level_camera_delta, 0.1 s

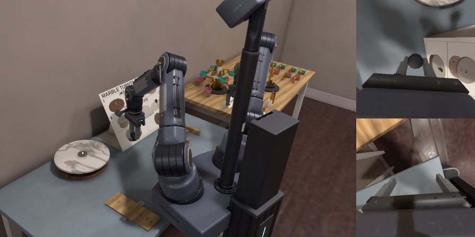R 369 821 1561, 0 100 0, 59 0 -81, 110. L -147 861 1305, 0 100 0, -59 0 80, 38. Base. Camera 963, 4 50 86, 100 -7 0

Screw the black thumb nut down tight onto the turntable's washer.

R500500500 L467489482500482500462 B500500500
